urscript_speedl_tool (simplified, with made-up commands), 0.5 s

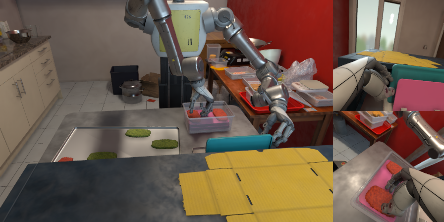R 140 540 963, -34 94 -3, 94 34 10, 39, tips 14 23 134, 26 79 135, 7 79 136, -11 43 72. L 355 499 678, -61 64 -46, -37 28 88, 15, tips 16 -35 134, 25 -66 136, 7 -66 135, -11 -44 71. Base. Camera 614, 0 48 87, 100 1 0

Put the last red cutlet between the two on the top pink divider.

right: speedl(in_tool([-0.003, 0.030, -0.085, -0.50, 0.00, -0.02]), a=5)
right: rq_move(95)
right: set_thumb([-0.004, -0.023, 0.000])
right: set_index([0.000, 0.023, 0.000])
right: set_middle([0.000, 0.023, 0.000])
right: set_ring([0.000, 0.000, 0.000])
left: speedl(in_tool([0.001, 0.000, 0.000, 0.00, 0.00, 0.00]), a=5)
left: rq_move(219)
left: set_thumb([0.000, 0.000, 0.000])
left: set_index([0.000, 0.000, 0.000])
left: set_middle([0.000, 0.000, 0.000])
left: set_ring([0.000, 0.000, 0.000])
set_base([0.000, 0.000, 0.000])
